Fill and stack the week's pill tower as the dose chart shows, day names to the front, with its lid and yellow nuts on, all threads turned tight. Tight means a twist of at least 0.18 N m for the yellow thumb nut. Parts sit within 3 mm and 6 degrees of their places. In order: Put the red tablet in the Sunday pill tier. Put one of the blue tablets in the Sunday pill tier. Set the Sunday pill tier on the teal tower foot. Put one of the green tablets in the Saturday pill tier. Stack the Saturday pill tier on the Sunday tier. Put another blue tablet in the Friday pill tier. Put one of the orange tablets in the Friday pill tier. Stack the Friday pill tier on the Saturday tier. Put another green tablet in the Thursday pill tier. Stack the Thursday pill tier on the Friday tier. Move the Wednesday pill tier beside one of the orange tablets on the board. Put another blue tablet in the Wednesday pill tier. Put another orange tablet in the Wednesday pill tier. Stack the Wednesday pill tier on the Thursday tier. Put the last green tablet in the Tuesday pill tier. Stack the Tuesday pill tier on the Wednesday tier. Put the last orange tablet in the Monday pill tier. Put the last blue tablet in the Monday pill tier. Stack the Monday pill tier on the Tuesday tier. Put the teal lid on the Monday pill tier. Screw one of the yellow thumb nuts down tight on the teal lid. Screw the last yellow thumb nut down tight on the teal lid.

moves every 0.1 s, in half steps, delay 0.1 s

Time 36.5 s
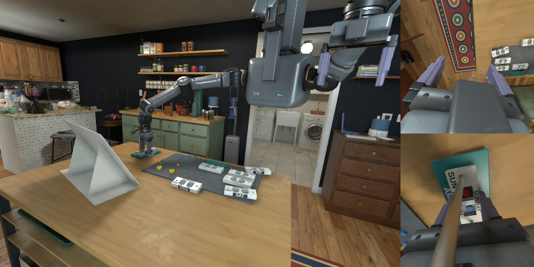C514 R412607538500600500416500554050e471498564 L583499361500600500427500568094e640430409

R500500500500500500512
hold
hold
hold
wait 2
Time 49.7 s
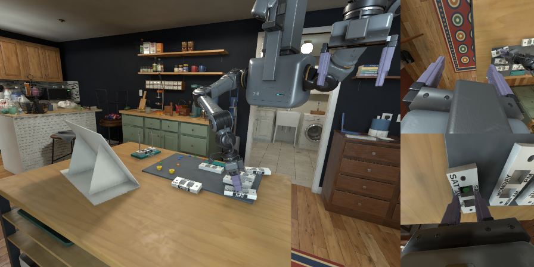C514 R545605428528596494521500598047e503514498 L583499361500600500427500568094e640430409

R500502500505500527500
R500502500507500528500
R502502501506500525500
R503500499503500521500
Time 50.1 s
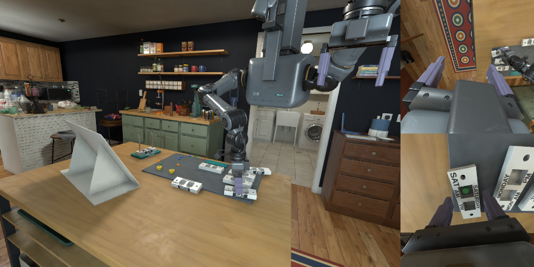C514 R545605428509600498521500598064e510511491 L583499361500600500427500568094e640430409

R502502501503500517500
R504502500502500510500
R502510501
R500518500
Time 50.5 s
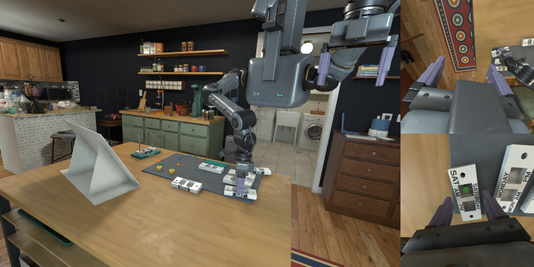C514 R545606428500600500521500598064e514511488 L583499361500600500427500568094e640430409

R502518501
R502514501
R500508500
hold
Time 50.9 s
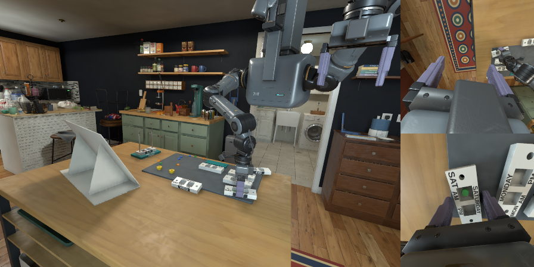C514 R545609428500600500521500598064e515513489 L583499361500600500427500568094e640430409

hold
R500500500500500500476
hold
hold
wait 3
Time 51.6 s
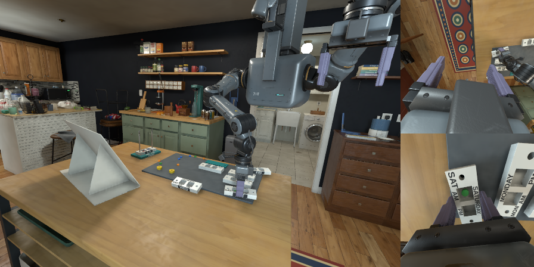C514 R545609428500600500521500598050e515513488 L583499361500600500427500568094e640430409

hold
hold
R500488500
R496474503e487480500
R480462515500498500500
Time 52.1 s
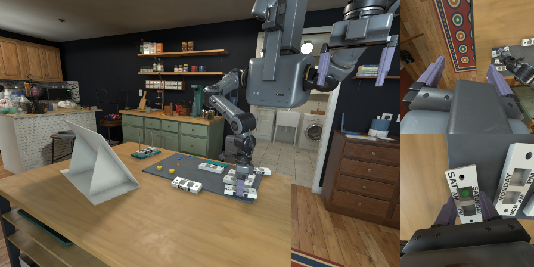C514 R545607428500600500521500598050e514511489 L583499361500600500427500568094e640430409

R460458532e445464522
R439464548500494500500e426456537
R427472558500488500500e424464547
R422476564503482499500
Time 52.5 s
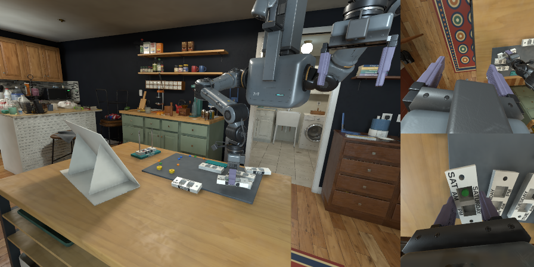C514 R533599438500600499516501599050e499503497 L583499361500600500427500568094e640430409

R423476563502478501500
R423478563500478500500
R423478563500478500500
R421480562500478500500
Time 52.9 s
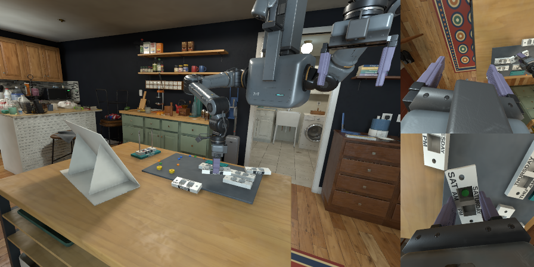C514 R516594453500600500499500600050e484497512 L583499361500600500427500568094e640430409

R424478561500478500500
R423478563503478499500e459470576
R423478563502478501500e466468570
R423478563500478500500e469470578
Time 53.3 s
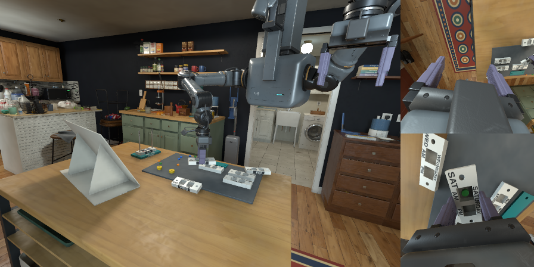C514 R499589466500600500482500598050e475491529 L583499361500600500427500568094e640430409

R423478563500478500500e474474576
R421478562500478500500
R423478563500478500500
R423478563502478501500
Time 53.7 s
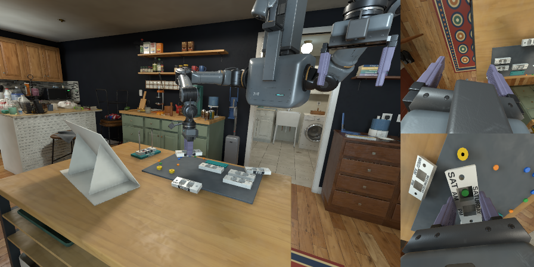C514 R482584481500600499465501594050e470486547 L583499361500600500427500568094e640430409

R423478563502478501500
R421478562500478500500
R423478563500478500500
R423478563502478501500e502480555
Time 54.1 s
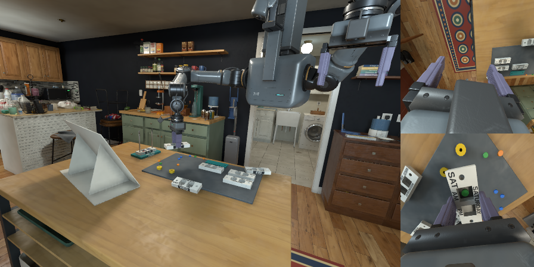C514 R465579495500600500450500586050e470483562 L583499361500600500427500568094e640430409

R423480563502478501500
R421478562500478500500
R423478563500478500500
R421478562500478500500
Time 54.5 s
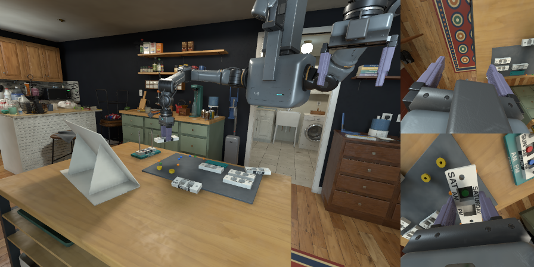C514 R448574509500600500436500577050e471480573 L583499361500600500427500568094e640430409

R423478563500478500500
R423478563500478500500
R423478563502478501500e504490515
R423478563501478503500e503488508
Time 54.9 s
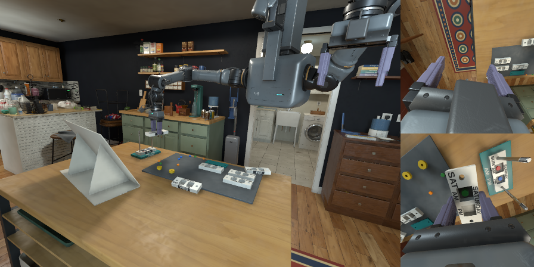C514 R431570523501600500424500565050e472478579 L583499361500600500427500568094e640430409

R424478561499480502500e501488498
R430482557500484500500
R436486549502488501500
R457496533
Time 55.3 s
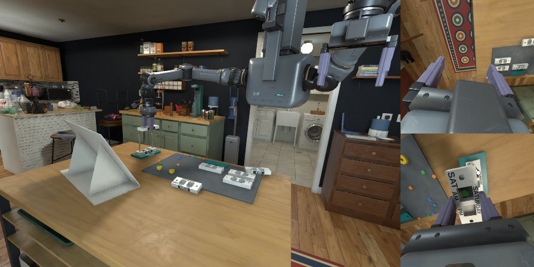C514 R415566536500600500416500555050e472477577 L583499361500600500427500568094e640430409

R478508518
hold
R497502501
hold
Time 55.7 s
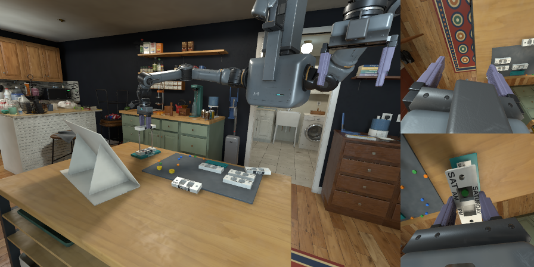C514 R412567538500600500416500554050e472477576 L583499361500600500427500568094e640430409

hold
hold
R502504501
R502510501
R502512501
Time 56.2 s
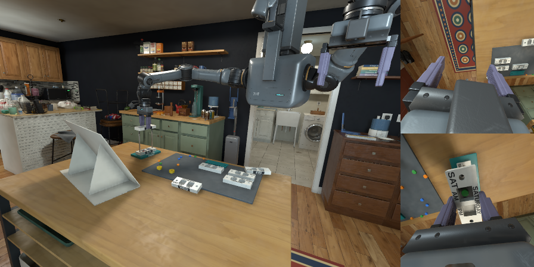C514 R412568538500600500416500554050e472478576 L583499361500600500427500568094e640430409

R500510500
R498510499
R498510499
R500510500
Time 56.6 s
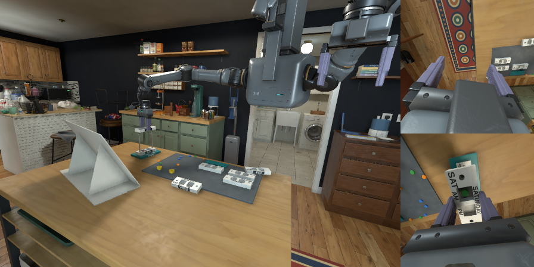C514 R412571538500600500416500554050e472479575 L583499361500600500427500568094e640430409

R500510500
R500510500
R500510500
R500512500
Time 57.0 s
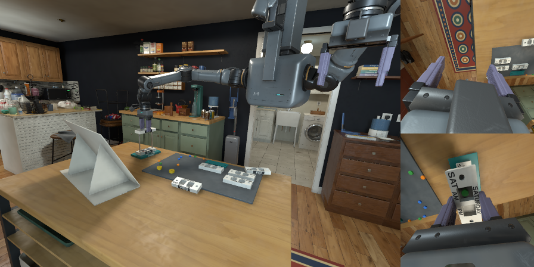C514 R412573538500600500416500554050e471480575 L583499361500600500427500568094e640430409

R498510499
hold
hold
R500510500
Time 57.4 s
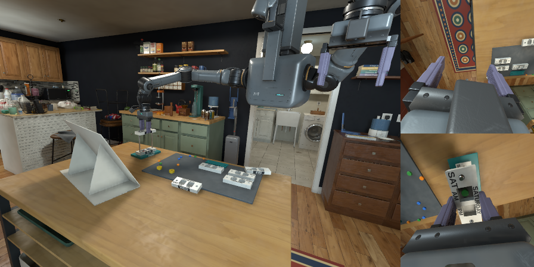C514 R412574538500600500416500554050e471480575 L583499361500600500427500568094e640430409

R500526500
R502548501
R500568500
R500580500500498500500
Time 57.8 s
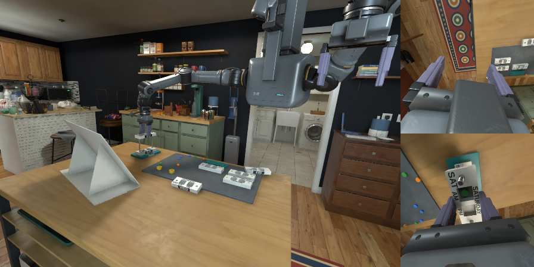C514 R412585538500600501416500555050e471485572 L583499361500600500427500568094e640430409

R500582500
R500570500
R500554500
R500534500
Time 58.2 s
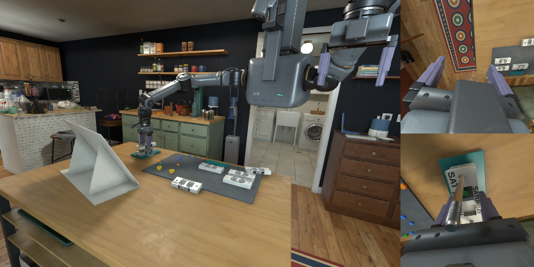C514 R412600538500600500416500554050e471493567 L583499361500600500427500568094e640430409

R500518500
R498506499
R500502500
hold
R500502500500500500500
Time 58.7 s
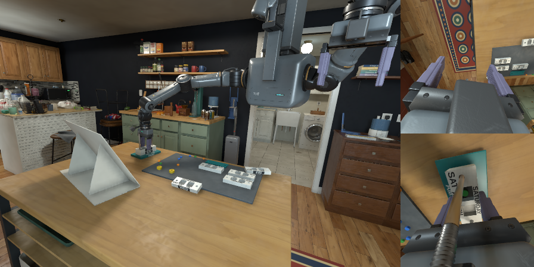C514 R412603538500600500416500554050e471495566 L583499361500600500427500568094e640430409

R500502500500500500512
hold
hold
hold
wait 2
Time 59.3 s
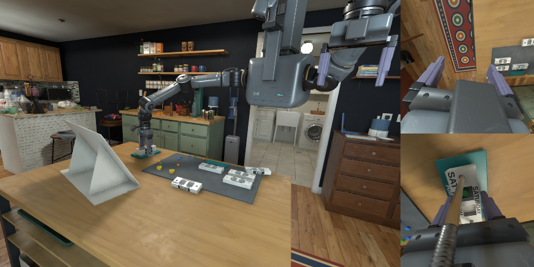C514 R412603538500600500416500554062e471495566 L583499361500600500427500568094e640430409

hold
hold
R500486500
R500468500
R499442502
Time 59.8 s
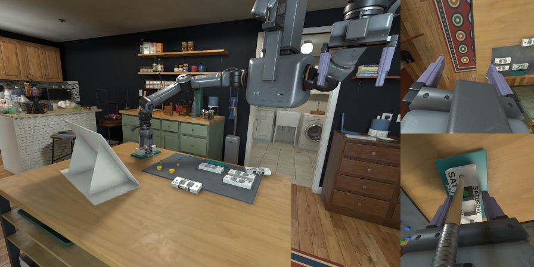C514 R412601538500600500416500554062e471493567 L583499361500600500427500568094e640430409

R500420500
R500404500
R507402499e506448529
R536430495
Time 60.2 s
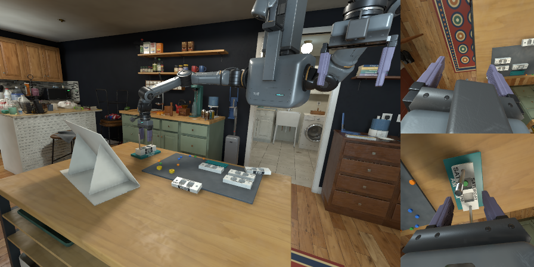C514 R413582538500600500416500554062e471482575 L583499361500600500427500568094e640430409

R568466489501502498500
R588508487501504498500
R591536482500506500500
R592552485500508500500
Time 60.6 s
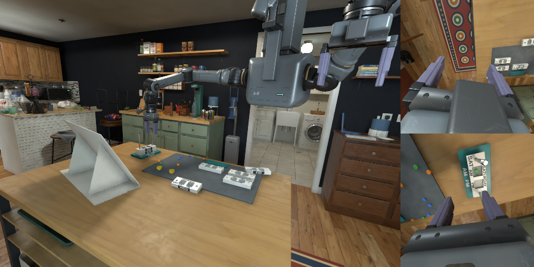C514 R428578536500600500417500555062e474482586 L583499361500600500427500568094e640430409

R592552485498510499500
R594552486499510497500
R592552485499510497500
R590552484500510500500
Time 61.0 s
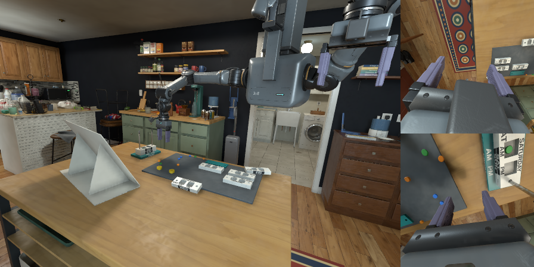C514 R448589532500600500421500561062e476486590 L583499361500600500427500568094e640430409

R589552486500508500500e497514492
R585550486498506499500e495512487
R573546487498506499500e494514484
R548538492e495516482
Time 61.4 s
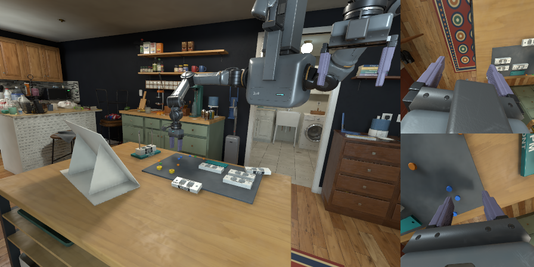C514 R467601529500600500425500566062e475489588 L583499361500600500427500568094e640430409

R522528495e496512485
R505514498e498504495
R502504501
hold
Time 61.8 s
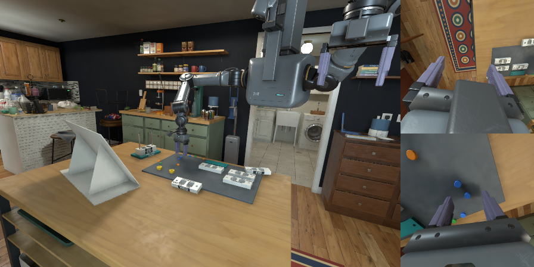C514 R472606528500600500425500567062e475490586 L583499361500600500427500568094e640430409

hold
R498508499500500500471
R498518499
R500522500e500516496
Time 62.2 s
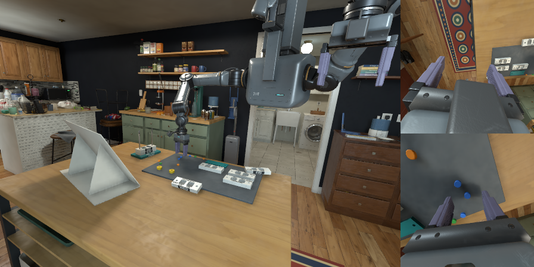C514 R472607528500600500425500567062e474491585 L583499361500600500427500568094e640430409

R502520501e501516498
R501512503e501508498
Re500500500
hold
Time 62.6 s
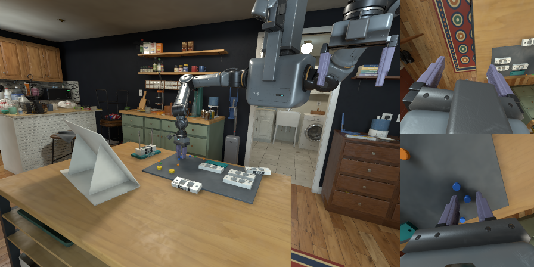C514 R472611528500600500425500567033e474493585 L583499361500600500427500568094e640430409

hold
hold
hold
R500500500500500500480
hold
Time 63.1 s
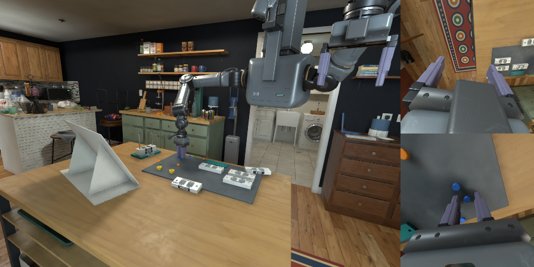C514 R472610528500600500425500567033e474493585 L583499361500600500427500568094e640430409

hold
hold
hold
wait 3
R500486500
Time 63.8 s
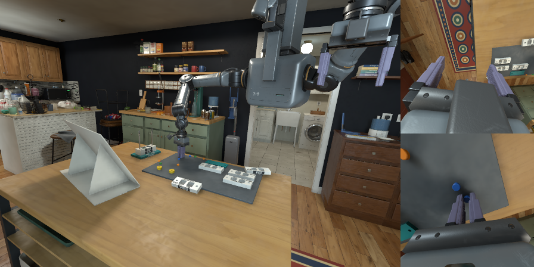C514 R472610528500600500425500567014e474493585 L583499361500600500427500568094e640430409

R505474498
R530468488
R561470476500504500500
R584482470500510500500
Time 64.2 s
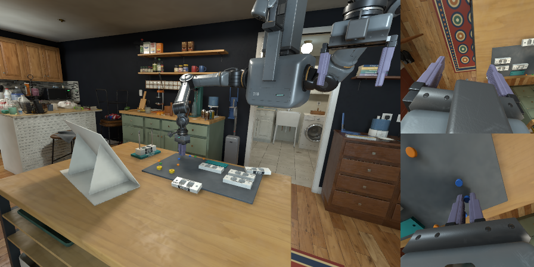C514 R477605526500600500426500567014e474491585 L583499361500600500427500568094e640430409

R596494467500516500500
R602498465500520500500
R602500465500524500500
R602500463500526500500e489522417
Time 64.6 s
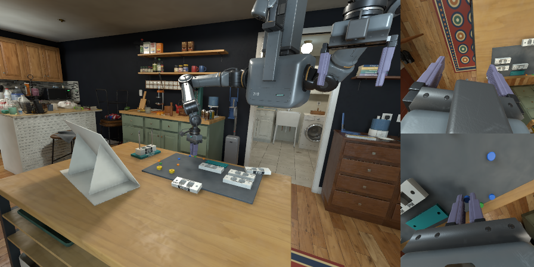C514 R498603518500600500435500576014e472496574 L583499361500600500427500568094e640430409

R602500463501526498500e494522403
R600500464501526498500
R601500467500526500500
R602500463500524500500
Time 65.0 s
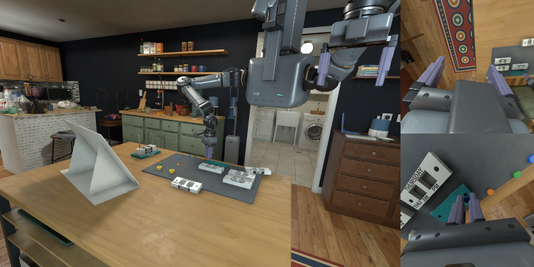C514 R520603510500600500451500587014e472502552 L583499361500600500427500568094e640430409

R602500463501524498500
R602500465500526500500e542532378
R602500465500526500500e555514364
R601500462500526500500e567498362
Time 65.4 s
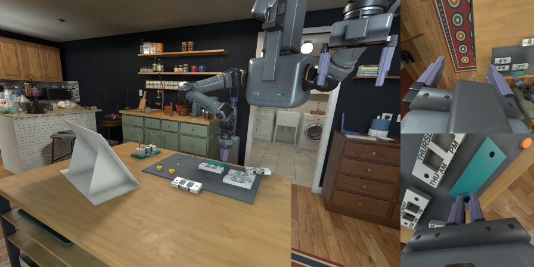C514 R543603502500600500468500595014e481509524 L583499361500600500427500568094e640430409

R600500464500528500500e581494370
R602500465500526500500e592490380
R602500465500526500500e596498398
R601500467501524498500e598492412
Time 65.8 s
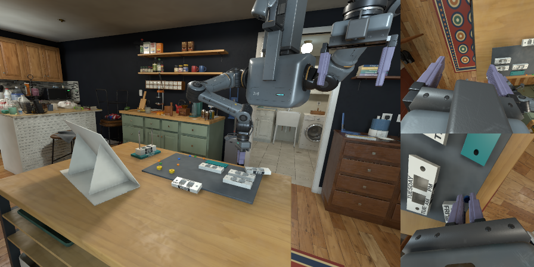C514 R565603494500600500488500599014e500507497 L583499361500600500427500568094e640430409

R598502468501520498500e597496429
R579506470500516500500
R561510479500510500500
R532514489
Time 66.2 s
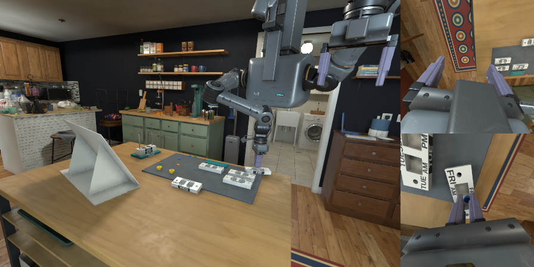C514 R585604487500600500502500600014e518509486 L583499361500600500427500568094e640430409

R511514496
R500510500
hold
hold
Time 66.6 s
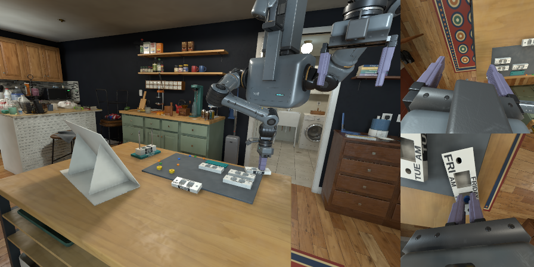C514 R588607486500600500503500600014e520511485 L583499361500600500427500568094e640430409

hold
R498500499
R498500499498500499500
R498500499
hold
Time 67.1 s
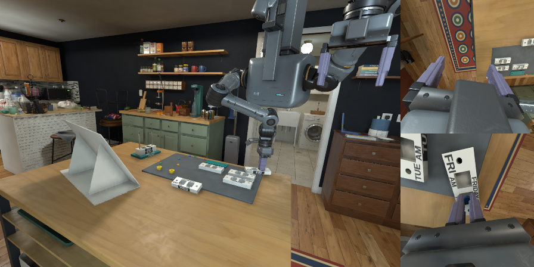C514 R587607486500600500503500600014e519511486 L583499361500600500427500568094e640430409

hold
R500500500500500500520
hold
hold
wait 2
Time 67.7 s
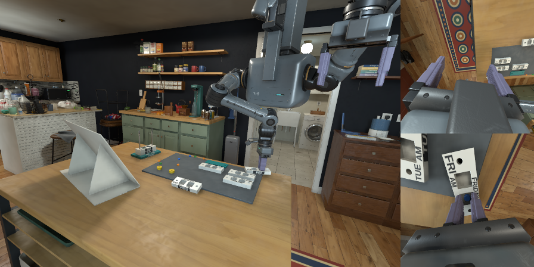C514 R587607486500600499503501600033e519511486 L583499361500600500427500568094e640430409

hold
hold
hold
R496490503
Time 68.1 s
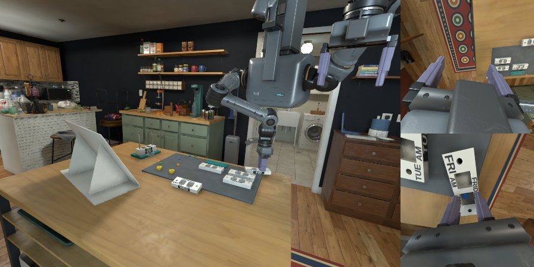C514 R587607486500600499503501600034e519511486 L583499361500600500427500568094e640430409

R488482505
R463484517
R437490529
R419496538
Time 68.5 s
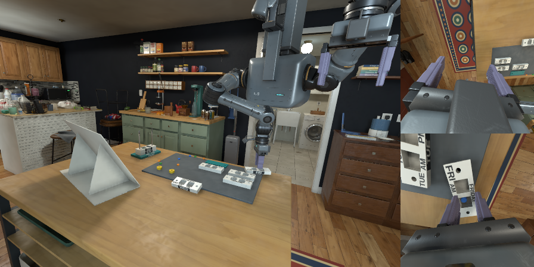C514 R579604489500600499503501600034e511508489 L583499361500600500427500568094e640430409

R412498544e419476552
R409498545
R409500545
R409500545502500501500
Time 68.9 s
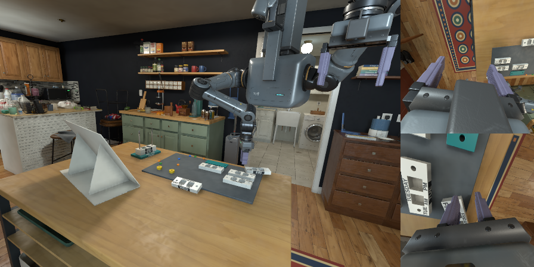C514 R560603499500600499503501600034e492503503 L583499361500600500427500568094e640430409

R410498543
R410498543e423490621
R409500545e431506647
R409500545e445502654
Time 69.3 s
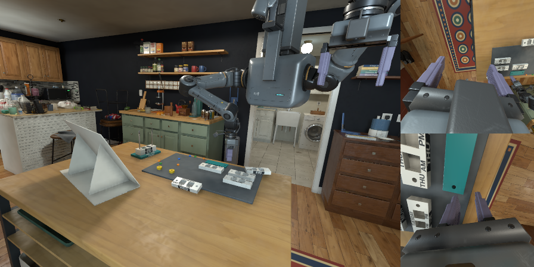C514 R540603509500600500503500600034e476500530 L583499361500600500427500568094e640430409

R411500546e462496655
R410500543e479492652
R409502545e492478636
R415504541
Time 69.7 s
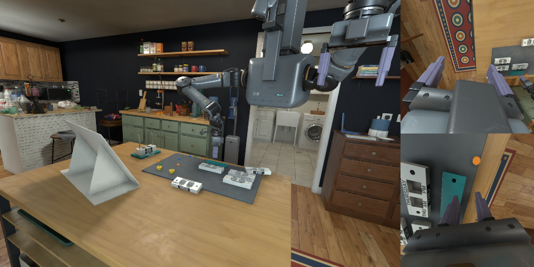C514 R520603520500600500503500600034e471498563 L583499361500600500427500568094e640430409

R428506534
R454512522
R479516512
R494510504
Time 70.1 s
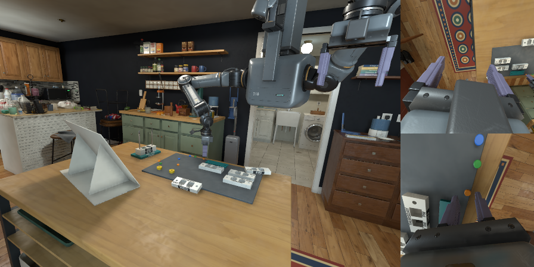C514 R509605525500600500503500600034e472496576 L583499361500600500427500568094e640430409

hold
R498500499
hold
R500502500
R500510500
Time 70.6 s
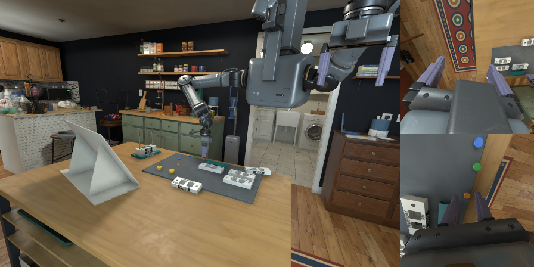C514 R509606525500600500503500600034e472496577 L583499361500600500427500568094e640430409

R500518500
R501520498
R501518498
R500512500
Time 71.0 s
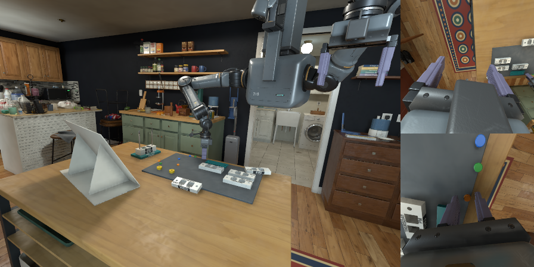C514 R509610525500600500503500600034e472498575 L583499361500600500427500568094e640430409

hold
hold
hold
R500500500500500500479
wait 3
